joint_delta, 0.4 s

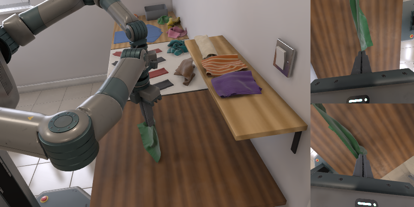R joints 86 27 -85 98 -96 88 29, 630 -83 957, 6 7 -100, 66 -75 -1, 2. L joints 111 28 -123 97 -72 63 -30, 632 148 958, 1 -6 -100, -100 0 -1, 2. Torso joints 710. Base. Camera 643 -810 1528, 2 83 -56, 99 -10 -11

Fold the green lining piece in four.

R541483508488613575576498 L553527511578516522542498 B500500500
